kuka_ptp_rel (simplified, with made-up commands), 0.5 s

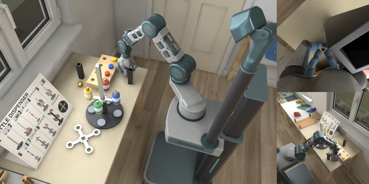R joints 53 -32 42 104 0 34 -34, 526 -273 27, 0 0 -100, 97 23 0, 15, tips 0 -16 158, 17 0 158, 0 18 158, -17 0 158. Torso joints 583. Base. Camera 136 819 1281, 16 -60 -78, -96 -29 2

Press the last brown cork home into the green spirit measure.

PTP_REL {A1 -0.14, A2 0.02, A3 0.12, A4 -0.07, A5 0.26, A6 0.10, A7 0.12}
GRIP(0.0)
SET_thumb({thumb_x 0.0, thumb_y 24.6, thumb_z -16.1})
SET_index({index_x -35.1, index_y 0.0, index_z -26.6})
SET_middle({middle_x 0.0, middle_y -35.7, middle_z -25.8})
SET_ring({ring_x 35.5, ring_y 0.0, ring_z -26.0})
